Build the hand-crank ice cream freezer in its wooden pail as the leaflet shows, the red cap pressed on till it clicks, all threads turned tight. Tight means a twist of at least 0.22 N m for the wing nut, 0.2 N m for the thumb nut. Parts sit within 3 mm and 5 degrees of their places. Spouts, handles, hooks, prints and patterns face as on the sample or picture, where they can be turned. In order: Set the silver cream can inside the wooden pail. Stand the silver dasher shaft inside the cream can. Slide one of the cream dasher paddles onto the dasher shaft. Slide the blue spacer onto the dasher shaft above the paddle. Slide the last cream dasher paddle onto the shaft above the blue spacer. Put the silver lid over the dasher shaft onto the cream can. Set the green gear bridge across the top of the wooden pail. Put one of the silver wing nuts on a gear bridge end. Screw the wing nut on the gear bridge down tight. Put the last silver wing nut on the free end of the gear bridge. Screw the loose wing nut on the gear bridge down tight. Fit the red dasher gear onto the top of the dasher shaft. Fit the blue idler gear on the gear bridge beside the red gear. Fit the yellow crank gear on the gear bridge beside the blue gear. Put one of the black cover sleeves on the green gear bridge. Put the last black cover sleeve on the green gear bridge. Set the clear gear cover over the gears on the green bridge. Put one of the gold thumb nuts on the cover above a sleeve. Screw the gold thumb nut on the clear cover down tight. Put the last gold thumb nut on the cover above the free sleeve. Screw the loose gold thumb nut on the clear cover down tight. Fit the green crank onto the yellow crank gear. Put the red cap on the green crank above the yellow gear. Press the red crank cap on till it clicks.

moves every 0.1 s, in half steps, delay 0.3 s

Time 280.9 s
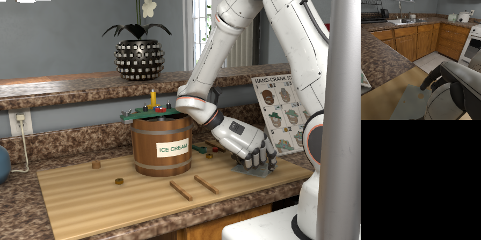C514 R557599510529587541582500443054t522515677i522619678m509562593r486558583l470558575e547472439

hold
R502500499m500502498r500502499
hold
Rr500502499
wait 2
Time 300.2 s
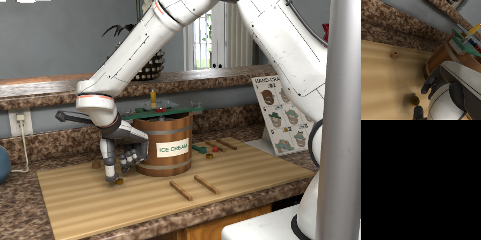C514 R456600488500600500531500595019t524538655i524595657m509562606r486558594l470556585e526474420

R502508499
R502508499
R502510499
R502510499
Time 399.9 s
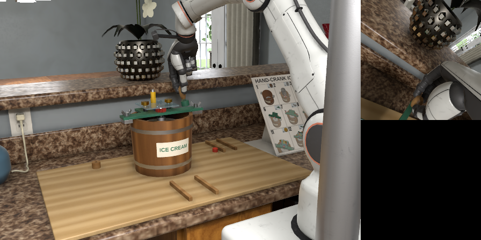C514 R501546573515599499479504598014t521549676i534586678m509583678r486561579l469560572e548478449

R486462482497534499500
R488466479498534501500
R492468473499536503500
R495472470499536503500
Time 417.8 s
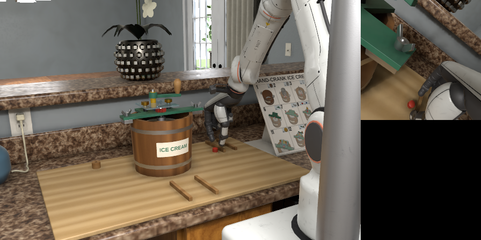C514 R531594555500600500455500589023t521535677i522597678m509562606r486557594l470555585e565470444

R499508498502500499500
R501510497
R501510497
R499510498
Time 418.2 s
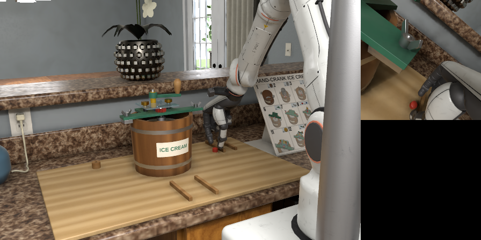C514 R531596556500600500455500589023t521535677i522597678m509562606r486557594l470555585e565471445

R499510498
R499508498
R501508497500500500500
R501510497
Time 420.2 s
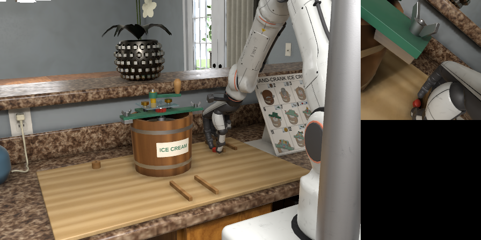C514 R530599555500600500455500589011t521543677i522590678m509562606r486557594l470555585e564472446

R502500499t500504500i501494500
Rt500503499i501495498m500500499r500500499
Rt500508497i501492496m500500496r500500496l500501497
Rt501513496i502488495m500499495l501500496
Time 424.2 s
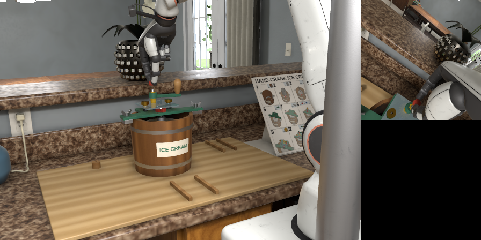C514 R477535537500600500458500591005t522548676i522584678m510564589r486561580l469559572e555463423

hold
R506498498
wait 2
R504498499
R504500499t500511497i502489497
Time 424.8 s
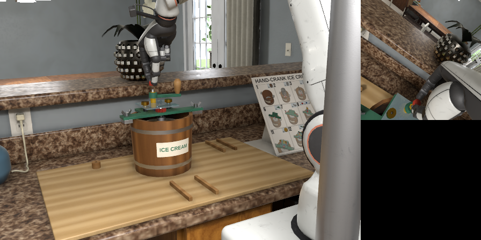C514 R478535537500600500458500591005t522548676i522584678m510564589r486561580l469559572e555463423

R504504499499500498500
R503508497497498497500
R501510497
R502510499499498498500
R503510497
R503510497
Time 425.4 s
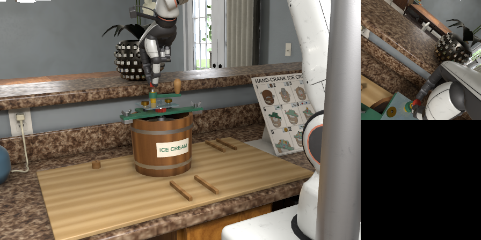C514 R478537537502600499457502590005t522548676i523584678m510564589r486561580l469559572e555463424

R504508499
R502510499
hold
R504502499
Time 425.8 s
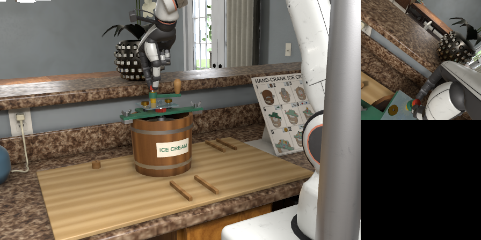C514 R478539536503600499456502590005t522548676i523584678m510564589r486561580l469559572e555463424

R504498499
hold
hold
hold
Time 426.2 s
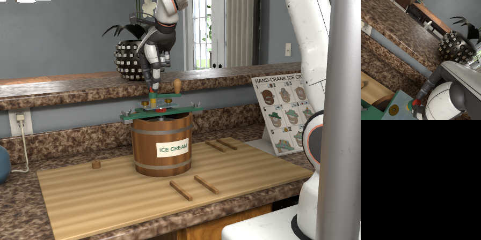C514 R478540536502600499456502590005t522548676i523584678m510564589r486561580l469559572e554464425

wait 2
Rt500507498i501493498
Rt500501500i500499500
Rt500499500i500501500
Rt500499500i500502500
Rt500498500i500502500
Rt500498500i500502500
Rt500497500i499502500
Rt500498500i499503500m500498504r500499502l500499502
Ri499503500m500499506r500499505l500499505
Rm499499511r500498505l500498504
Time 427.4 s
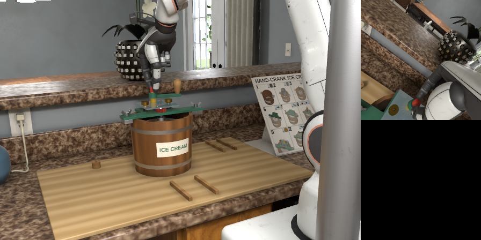C514 R478540537503600499456502590010t522544676i523587678m510564589r486561580l469559572e555464425

Rm499499509r500498509l501498507
Rm499500506l501499505
R503496497m500500503r500499507l501500504
R503488497m500500503r500500503l501500502
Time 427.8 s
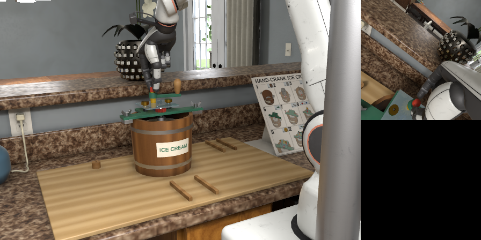C514 R478540537503600499456502590012t522543676i522590678m509561600r486558588l469556579e555464425

R504482499m500500503r500500503l501500502
R502478499m500500503l500500502
R502482499l500499502
hold
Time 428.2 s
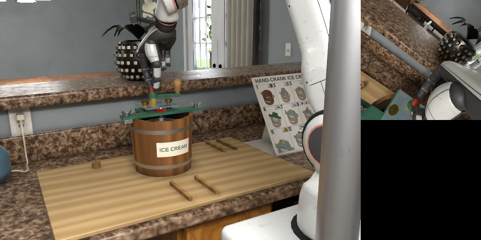C514 R478538536502600499456502590012t522543676i522590678m509561603r486557593l470556583e555463424

hold
Rt500501500i500497499l501500500
Rt499504501i500494500
Rt500504500i501495500m499501501
Rt500505500i501495500
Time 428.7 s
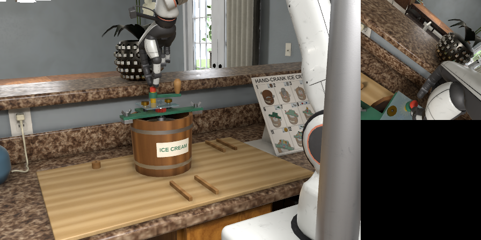C514 R478536536502600499456502590011t522543676i522590678m509561605r486557594l469555584e555463424

Rt500505500i501494500m500500501
Ri500495500
Rt500504500i500495500
Rt500505500i500494500
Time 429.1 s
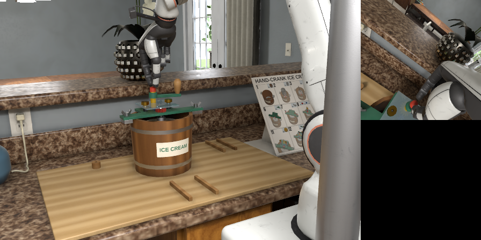C514 R478536536503600499456502590001t522549677i523582678m509562606r486557594l470555584e555463424

Rt500505500
Rt500505500i501495500
Rt500505500
R502496499t500504499i501495499m500500499r500500499
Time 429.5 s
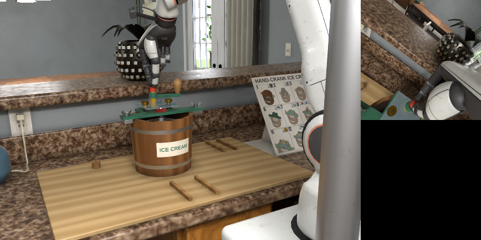C514 R478536536503600499456502590000t522555677i523576679m509562606r486557594l470555584e555463424

R502494499503500503500t500509497i501490497m500500496r500500497l500501498
Rt500504498i500495498m500499495r500500496l501500496
R503496497t500504499i500497499m500500496r500500496l500501497
Rt500504499i500499500r500500498l500500499
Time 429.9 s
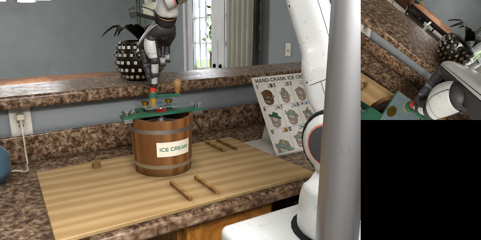C514 R478536537501600500456500590000t521557677i523573678m509562603r486558592l470556583e555463424

Rt500504499i500501500m500501501r500500501l500500501
Rt500505498i500499499m500500502
Rt500505499i501496499m500500501r499500500
R503502497t500505499m500500498r500501498l501500498
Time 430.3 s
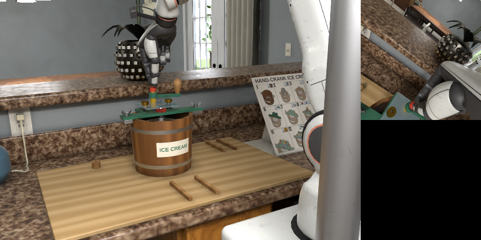C514 R478536537501600500456500590000t521556677i523575679m509562601r486557591l470556582e555463424

R503508497502502499500m500500496r500501497l501501497
R502510499t500503499i500497499r500501497
R502512499t500502499i500498499m500500501r499500500l500500501
R504518499t501506498i501496498r500500502
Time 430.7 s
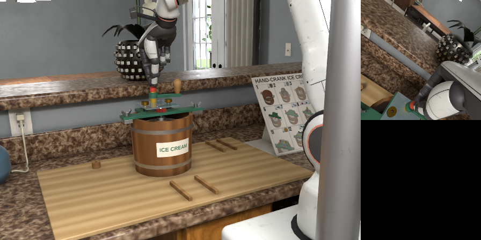C514 R478537537502600501457500590000t521557677i524574679m509562599r486558589l470557580e555463423

R503524497t501508497i501495498m500500501r500500501l500499501
R503528497t501507498i501498499m500500501
R503530497t501509498i501496499l501500500
R503532497t501512497i501493498m500500499r500500499l501500499
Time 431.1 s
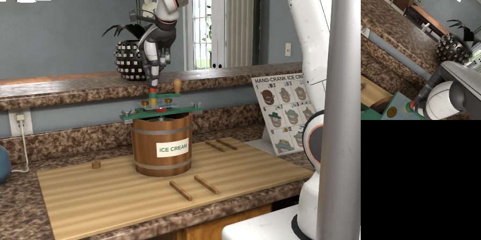C514 R478538537501600502457499590000t521556677i524572678m509562601r486558590l470556581e555463423

Rt501510497i500495498m500500497r500500498
Rt501514496i501490496l500501498
R504532499t501509498i501494498m500500497r500501497l500501498
R504530499t501507498i500498499m500500501r500501500l501500500
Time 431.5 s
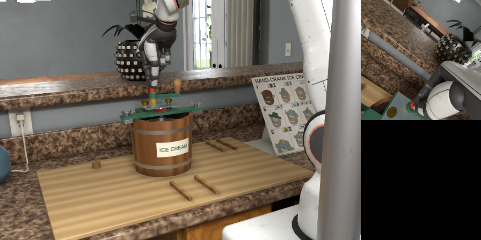C514 R478538537501600502457498590000t521556677i524573678m509562600r486558589l470556580e555463423

R504520499t501504499i500501500m500500503r500500502l501499502
R504504499m500500505r500499504l500499504
R504480499t501506499i500499500m500500504r500499504
R503454497l500500502
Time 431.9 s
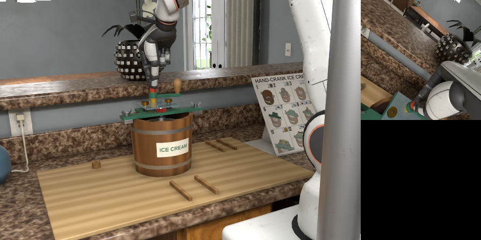C514 R478538537501600502457499590000t521556677i524572678m509562600r486558589l470556580e555463423

R503434497t501504499i500501500m500500502l501500501
R503434497t501509498i501493498m500500499r500500499l501500500
R504448499t501508498i501493498m500500498l501500499
R504466499t500505499i500499500m500500498l500500499
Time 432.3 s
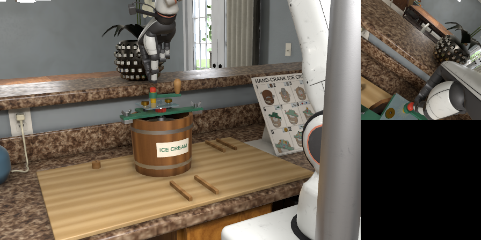C514 R478529537502600501457500590000t521557677i523574679m509562603r486557592l470556583e555463423

R502484499m500500501r499500500
R502494499r499500501l500500501
Rt501503499m500500502
Ri500499500r500500502l501500502
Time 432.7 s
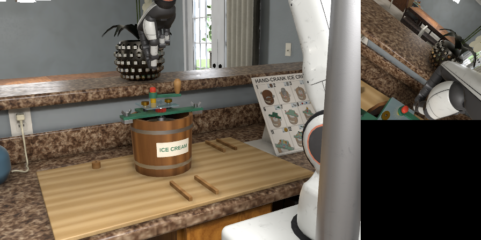C514 R478522537502600501457500590000t520557678i523574679m509562602r486557591l470556582e555463423

Rm500500502
R504496494t501501499i500501500
R509496486t500491500i499509501r500500501l500500501
R514492471t500481500i498518501
R523488455t500478500i498520499
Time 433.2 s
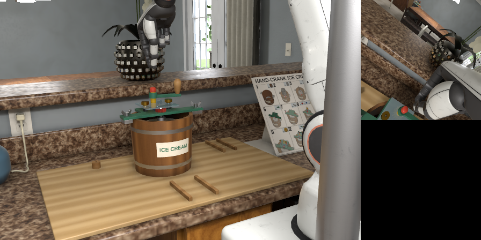C514 R478521536502600501457500590000t521557677i523575679m509562605r486557593l470556584e555463423

R532484438i499515499
R540482427i500509499
R544482419
R543482417
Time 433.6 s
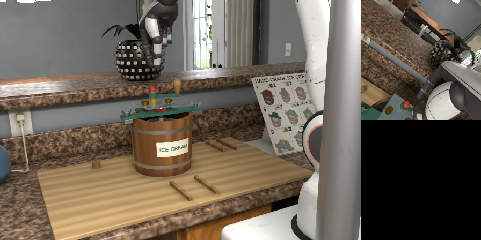C514 R483519527501600502457499590021t521536677i522595678m509562605r486557594l470556584e561460414

R541482418
R535484431
R529488446
R521492464
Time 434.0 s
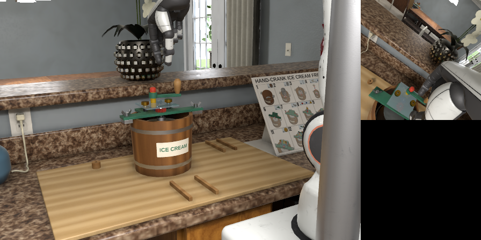C514 R490516511501600502457498590026t521533677i522599678m509562605r486557594l470556584e573457398

R511496479
hold
R502500499
hold
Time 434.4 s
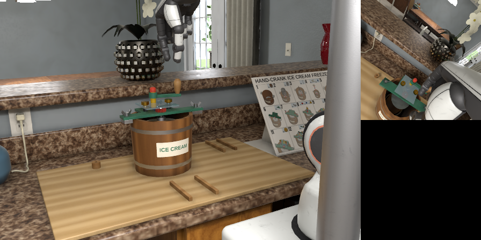C514 R496514501501600502457499590026t521533677i522599678m509562605r486557594l470556584e579458391

hold
hold
hold
R500500500
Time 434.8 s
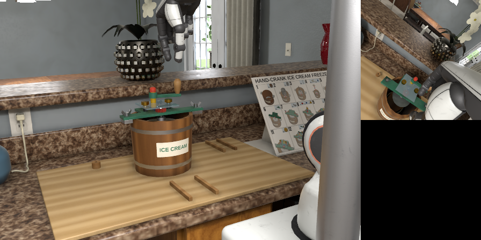C514 R496514501502600501457500590026t521533677i522599678m509562605r486557594l470556585e578458391

hold
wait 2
R502498499
hold
hold
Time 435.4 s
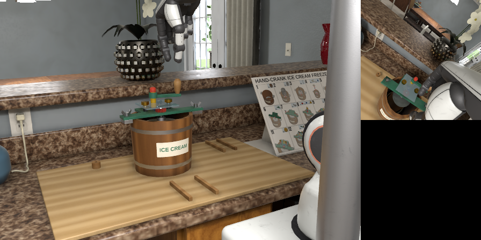C514 R496514501502600501457500590026t521533677i522599678m509562605r486557594l470556585e578458392

hold
hold
hold
hold
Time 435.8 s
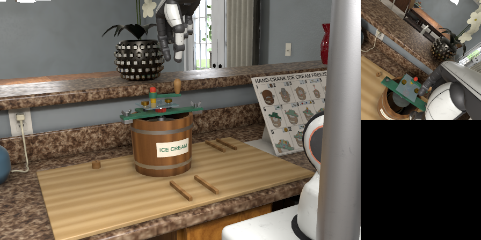C514 R496514501502600501457500590026t521533677i522599678m509562605r486557594l470556585e578458392

hold
hold
hold
hold
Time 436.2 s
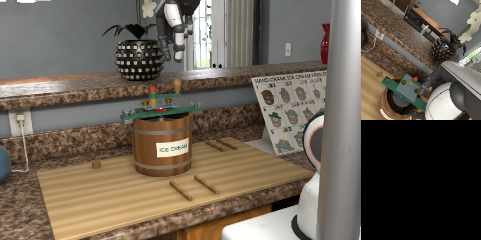C514 R496514501502600501457500590026t521533677i522599678m509562605r486557594l470556585e578458392

done
